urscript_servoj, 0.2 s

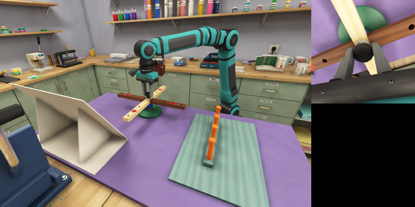R joints 27 13 82 0 85 156, 711 -331 116, 0 0 -100, -6 -100 0, 34. Camera 1284 119 440, -72 -51 -47, -56 83 -5
servoj([0.4710, 0.2237, 1.4245, 0.0006, 1.4899, 2.7296])
rq_move(176)

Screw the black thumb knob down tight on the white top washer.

servoj([0.4698, 0.2236, 1.4238, 0.0012, 1.4911, 2.9019])
rq_move(201)
